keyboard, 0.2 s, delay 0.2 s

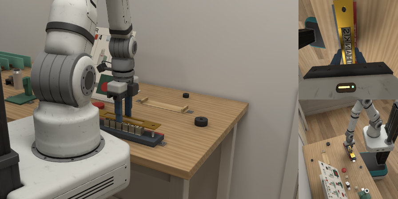R -74 449 1057, 0 100 0, 49 0 87, 41. Base. Camera 513, 1 35 94, 100 -2 0

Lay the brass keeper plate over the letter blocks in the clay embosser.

> x10
